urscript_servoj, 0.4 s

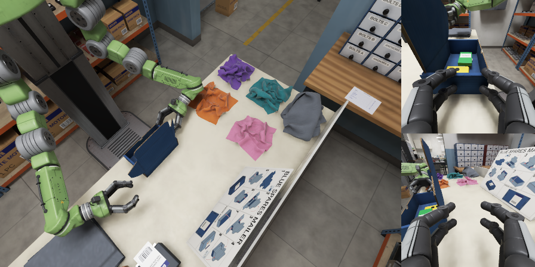R joints 25 17 55 12 112 -112 29, 638 -195 935, 36 90 -25, 93 -37 2, 46, tips 18 -31 147, 18 31 147, -18 32 147, -18 -31 147. L joints 20 -4 61 26 117 -135 35, 501 116 861, 0 -94 -35, -100 1 -3, 45, tips 20 32 147, 18 -30 147, -18 -29 146, -18 31 146. Torso joints 660. Base. Camera 980 -160 1806, -30 34 -89, 78 63 -2
servoj([0.4443, 0.2882, 0.9634, 0.2139, 1.9489, -1.9585, 0.5062]) # right
rq_move(161) # right
set_thumb([0.018, -0.031, 0.147]) # right
set_index([0.018, 0.031, 0.147]) # right
set_middle([-0.018, 0.032, 0.147]) # right
set_ring([-0.018, -0.031, 0.147]) # right
servoj([0.3515, -0.0698, 1.0717, 0.4567, 2.0365, -2.3517, 0.6109]) # left
rq_move(163) # left
set_thumb([0.020, 0.032, 0.147]) # left
set_index([0.018, -0.030, 0.147]) # left
set_middle([-0.018, -0.029, 0.146]) # left
set_ring([-0.018, 0.031, 0.146]) # left
set_torso([0.660])
set_base([0.000, 0.000, 0.0000])

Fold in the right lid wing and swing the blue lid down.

servoj([0.3769, 0.2937, 0.9621, 0.1917, 2.0044, -2.0781, 0.5117]) # right
rq_move(162) # right
set_index([0.018, 0.032, 0.147]) # right
servoj([0.3461, -0.0702, 1.0543, 0.4616, 2.0104, -2.3349, 0.5957]) # left
rq_move(167) # left
set_thumb([0.017, 0.029, 0.147]) # left
set_index([0.018, -0.031, 0.146]) # left
set_middle([-0.018, -0.033, 0.147]) # left
set_torso([0.659])
set_base([0.000, 0.000, 0.0001])
